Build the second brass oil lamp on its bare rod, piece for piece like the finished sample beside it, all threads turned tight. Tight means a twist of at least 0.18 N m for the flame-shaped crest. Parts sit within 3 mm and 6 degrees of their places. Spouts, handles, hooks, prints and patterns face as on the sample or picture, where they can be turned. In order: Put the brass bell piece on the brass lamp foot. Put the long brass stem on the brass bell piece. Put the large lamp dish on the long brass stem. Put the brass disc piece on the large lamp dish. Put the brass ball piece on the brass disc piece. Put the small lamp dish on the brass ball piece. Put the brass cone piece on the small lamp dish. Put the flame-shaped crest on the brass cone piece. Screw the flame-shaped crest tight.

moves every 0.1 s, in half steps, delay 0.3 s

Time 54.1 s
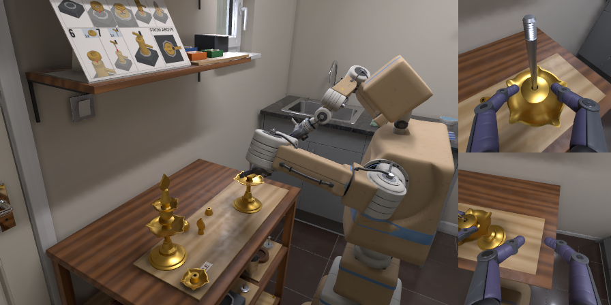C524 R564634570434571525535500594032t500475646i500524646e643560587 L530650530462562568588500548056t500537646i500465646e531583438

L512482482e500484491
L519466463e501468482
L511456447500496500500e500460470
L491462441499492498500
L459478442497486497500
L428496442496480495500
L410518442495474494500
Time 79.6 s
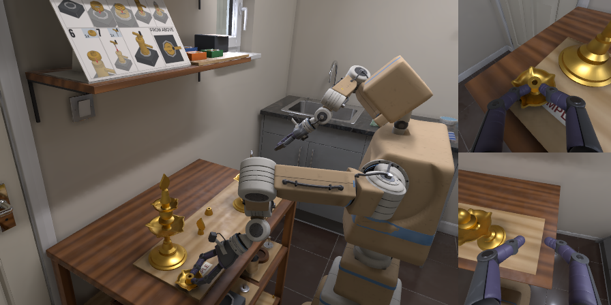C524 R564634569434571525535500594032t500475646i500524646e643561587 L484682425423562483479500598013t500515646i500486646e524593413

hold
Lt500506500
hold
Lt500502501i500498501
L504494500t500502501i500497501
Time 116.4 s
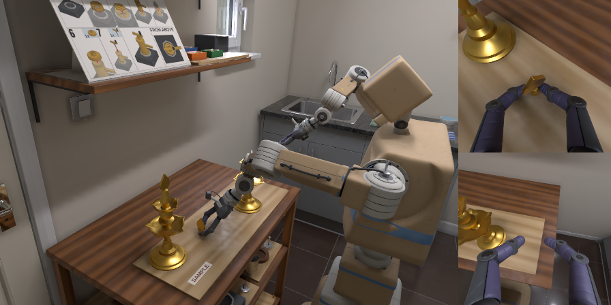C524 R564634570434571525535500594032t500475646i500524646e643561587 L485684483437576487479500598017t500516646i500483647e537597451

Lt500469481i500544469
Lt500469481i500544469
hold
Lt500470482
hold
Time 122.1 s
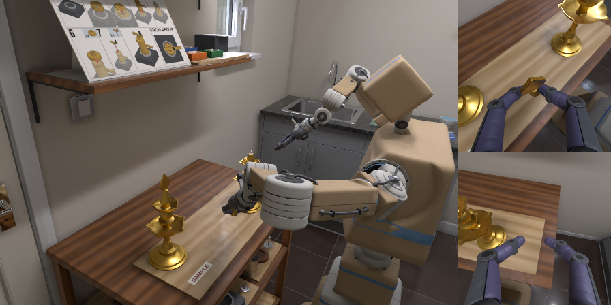C524 R564634569434571525535500594032t500475646i500524646e643561587 L513655472481577561596500529011t500513644i500486645e533583376

R502494499 L503494501
R502484499e498508510 L504484500e497506499
R504470500e496506515 L504470500e497504497
R504458500e495496518 L502456499e498492496
R504450500e495486513 L502446499e497480499
R502442499e496480511 L502440499e498474501
R502444499e497476508 L502444499e498472501
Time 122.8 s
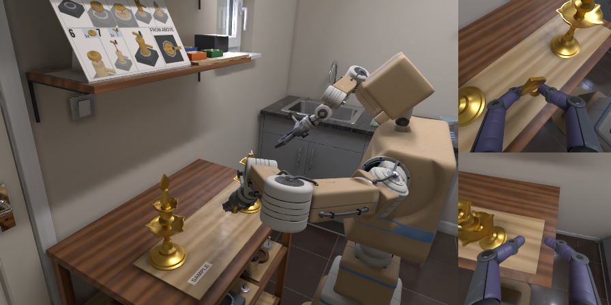C524 R564630569434571525535500594032t500475646i500524646e643561589 L514651472481577561596500529011t500513644i500486645e533584376

R503450501e496476506 L503450501e499472503
R503454501e495474504 L503452501e497470503
R504456498e495474504 L503454501e499470503
R504458498e495476504 L502456499e499470503
R504458498e495478504 L504458498e499472503
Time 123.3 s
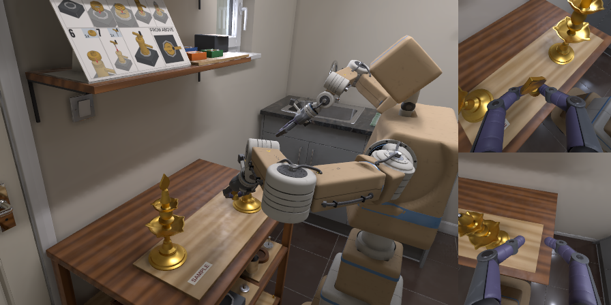C524 R564617569434571525535500594032t500475646i500524646e642555591 L513638472481577562596500529011t500513644i500486645e533578375

R503458501e495476504 L503456501e499472503
R502454499e495474504 L503454501e497472503
R503456501e494476505 L503454501e497472503
R502454499e494476505 L504454498e497472503
R504458498e493480503 L504456498e498472505
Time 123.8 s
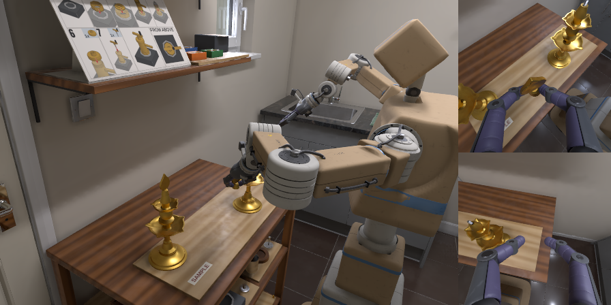C524 R564607569434571525535500594032t500475646i500524646e641548592 L513628472481577561596500529011t500513644i500486645e533570375

R504466498e493486503 L502464499e498482505
R504480500e493492503 L503478501e498494505
R503490501 L503490501e499504503
hold
hold
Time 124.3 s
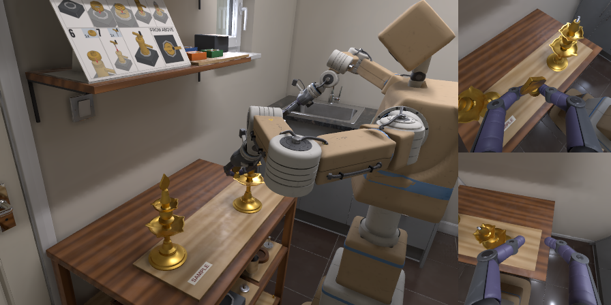C524 R564597569434571525535500594032t500475646i500524646e640542593 L513618472481577561596500529011t500513644i500486645e533563375

hold
hold
B500498495
B499491482
B497482463
B496475447
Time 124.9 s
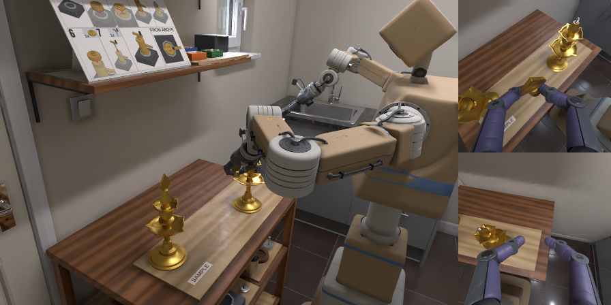C524 R564597569434571525535500594032t500475646i500524646e640542593 L513618472481577562596500529011t500513644i500486645e533564375

B495471438
B496471439
B496474447
B498481460
B499491480
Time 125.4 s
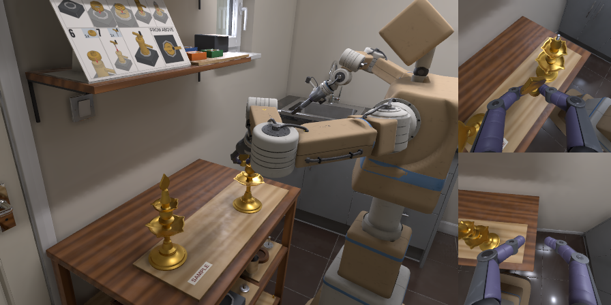C524 R585597586438571534548500588032t500475646i500524646e664542599 L522618496490577563599500516011t500513644i500486645e528564398

hold
hold
hold
hold
hold
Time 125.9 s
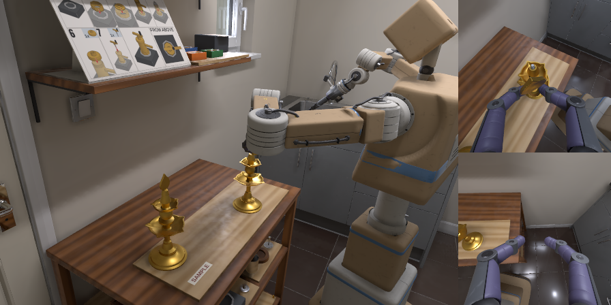C524 R604597598442571541557500582032t500475646i500524646e683541601 L531618516497577564600500504011t500513644i500486645e526564416

hold
hold
hold
hold
hold
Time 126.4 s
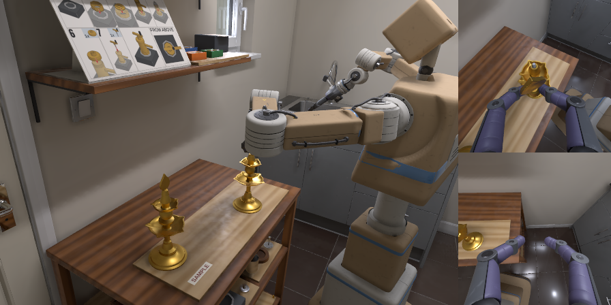C524 R604597597442571541557500582032t500475646i500524646e683541601 L531618515497577564600500505011t500513644i500486645e526564416

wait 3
Lt500471484i500544467
hold
hold
L504496517498494501500
L504494540500488503500
L505494560498482504500
L504496566498478504500
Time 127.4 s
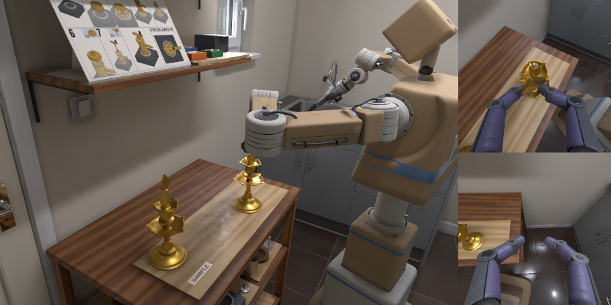C524 R603597597442571541557500582032t500475646i500524646e683541601 L530618515497577564600500505011t500513645i500486645e526564416

L504500556499482506500
L504504537499488506500
L504506518500492503500
L501506504
L500508497
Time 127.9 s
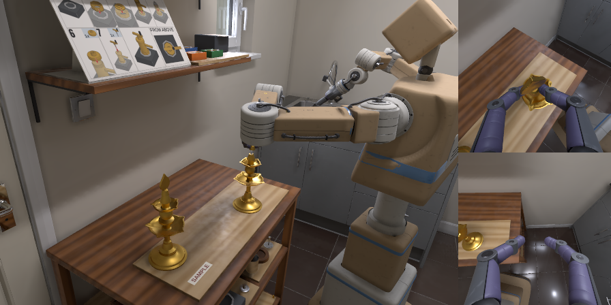C524 R603597597442571541558500582032t500475646i500524646e683541601 L530618528486577562598503519011t500513645i500486645e524564434

L502510496
L503508498
L502506499
L502502499
hold
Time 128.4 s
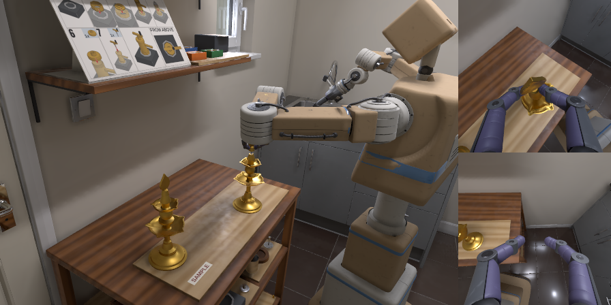C524 R604597597442571541557500582032t500475646i500524646e683541601 L530621531483577561597504522011t500513645i500486645e524565437

hold
L503498498
L503502498
hold
L502502499
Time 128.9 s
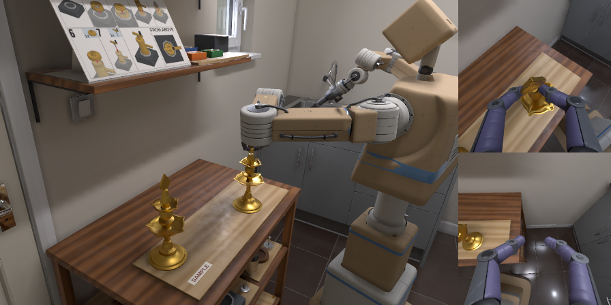C524 R604597597442571541557500582032t500475646i500524646e683541601 L530622531483577561597504522011t500513645i500486645e524566437

hold
L502500499
hold
hold
L502500499497500500500t500485493i500526487
